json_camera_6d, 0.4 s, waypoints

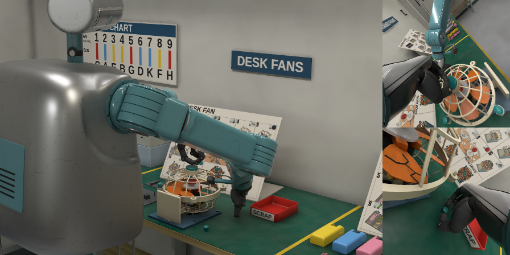R 147 273 1765, 0 97 23, 21 -22 95, 14, tips 16 26 107, 17 66 109, 6 44 65. L 3 118 1750, -1 97 23, -89 -11 44, 0, tips 17 -41 106, 19 -50 108, 6 -45 63. Base. Camera 1478, 1 -97 -23
{"right": {"position": [0.147, 0.273, 1.765], "rotation": [-0.978, -0.053, 0.202, 0.209, -0.225, 0.952], "gripper": 0.014, "thumb": [0.016, 0.026, 0.107], "index": [0.017, 0.066, 0.109], "middle": [0.006, 0.044, 0.065]}, "left": {"position": [0.003, 0.118, 1.750], "rotation": [-0.453, 0.199, -0.869, -0.891, -0.115, 0.438], "gripper": 0.000, "thumb": [0.017, -0.041, 0.106], "index": [0.019, -0.050, 0.108], "middle": [0.006, -0.045, 0.063]}, "base": [0.000, 0.000, 0.000]}

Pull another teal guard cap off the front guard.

{"right": {"position": [0.147, 0.270, 1.765], "rotation": [-0.978, -0.053, 0.202, 0.208, -0.225, 0.952], "gripper": 0.015, "thumb": [0.017, 0.026, 0.106], "index": [0.017, 0.068, 0.108], "middle": [0.006, 0.043, 0.074]}, "left": {"position": [0.003, 0.114, 1.749], "rotation": [-0.453, 0.199, -0.869, -0.891, -0.115, 0.438], "gripper": 0.000, "thumb": [0.021, -0.059, 0.093], "index": [0.024, -0.034, 0.095], "middle": [0.006, -0.045, 0.063]}, "base": [0.000, 0.000, 0.000]}
